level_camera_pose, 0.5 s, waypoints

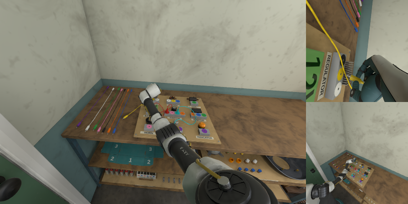R 34 501 778, 50 67 55, -72 -4 70, 2, tips 19 34 106, 19 56 108, 6 45 62, -10 43 56, -22 42 51. Base. Head -41 34. Camera 561, 2 60 80, 100 -4 0
R508625445550567555428496570002t500500500i500500500m500500500r500500500l500500500 B500500500 E500500

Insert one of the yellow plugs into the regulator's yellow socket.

R509629445550567555428496570000t501506497i501493497m500499501l501499501
